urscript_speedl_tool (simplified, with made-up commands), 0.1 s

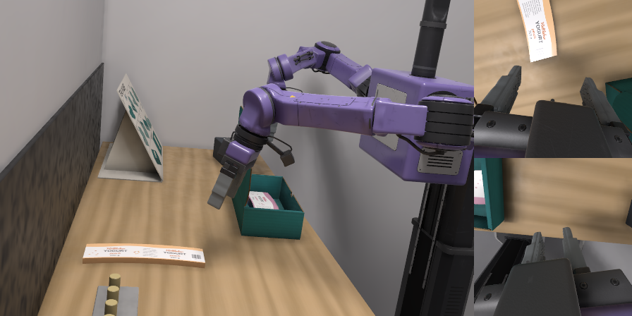R 129 345 1636, -8 100 -1, -43 -3 90, 29. L 13 364 1074, -30 95 3, 28 6 96, 89. Base. Camera 507, 3 25 97, 99 -11 0

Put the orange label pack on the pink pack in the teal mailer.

right: speedl(in_tool([0.000, 0.000, 0.000, 0.00, 0.00, 0.00]), a=5)
right: rq_move(175)
left: speedl(in_tool([0.216, -0.070, 0.128, 0.18, 0.18, -0.86]), a=5)
left: rq_move(13)
set_base([0.000, 0.000, 0.00])
